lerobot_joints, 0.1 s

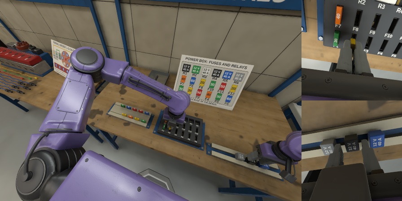R joints 160 80 6 120 -63 -87 55, 403 -384 65, 0 0 -100, 5 -100 0, 38. L joints 112 22 64 112 -54 -80 -72, 403 28 90, 0 0 -100, 5 -100 -1, 8. Torso joints 734. Base. Head 22 51. Camera 121 28 625, 58 24 -78, 38 -92 0
{"right_j1.pos": 160.2, "right_j2.pos": 79.8, "right_j3.pos": 6.1, "right_j4.pos": 120.3, "right_j5.pos": -63.1, "right_j6.pos": -86.7, "right_j7.pos": 55.0, "right_grip.pos": 40, "left_j1.pos": 112.1, "left_j2.pos": 22.5, "left_j3.pos": 64.0, "left_j4.pos": 112.1, "left_j5.pos": -53.5, "left_j6.pos": -79.8, "left_j7.pos": -72.1, "left_grip.pos": 8, "t1.pos": 734.2, "forward.pos": 0.0, "left.pos": 0.0, "turn_left.pos": 0.0, "pan.pos": 22.5, "tilt.pos": 50.9}

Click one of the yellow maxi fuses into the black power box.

{"right_j1.pos": 160.8, "right_j2.pos": 79.2, "right_j3.pos": 5.3, "right_j4.pos": 120.3, "right_j5.pos": -62.9, "right_j6.pos": -86.4, "right_j7.pos": 55.1, "right_grip.pos": 40, "left_j1.pos": 111.3, "left_j2.pos": 22.0, "left_j3.pos": 64.0, "left_j4.pos": 111.8, "left_j5.pos": -54.4, "left_j6.pos": -79.2, "left_j7.pos": -72.5, "left_grip.pos": 0, "t1.pos": 732.3, "forward.pos": 0.0, "left.pos": 0.0, "turn_left.pos": 0.0, "pan.pos": 22.4, "tilt.pos": 50.9}
